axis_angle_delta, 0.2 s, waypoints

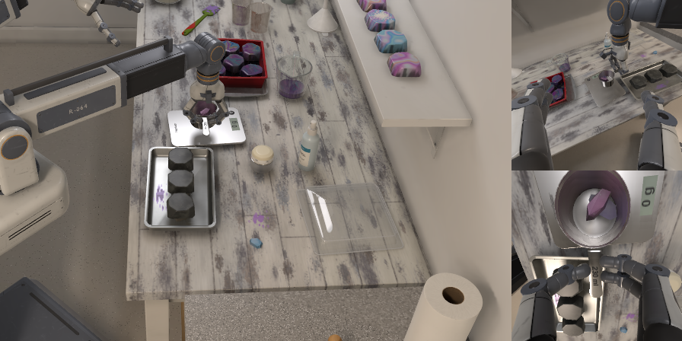R 621 -261 101, 0 0 -100, 74 -67 0, 11, tips 0 -16 130, 12 12 131, -12 12 131. L 585 5 317, 42 -76 -50, -90 -38 -20, 126, tips 0 75 145, 12 -74 147, -12 -74 147. Camera -533 -1256 1308, 61 43 -67, 63 -77 8

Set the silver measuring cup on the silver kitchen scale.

right position: 0.2 0.7 -1.4; rotation: 0.02 0.11 0.99 0.5; gripper: 0.0; thumb: 0.0 0.3 -0.2; index: 0.0 -0.2 -0.2; middle: 0.0 -0.3 -0.1
left position: 0.0 0.0 0.0
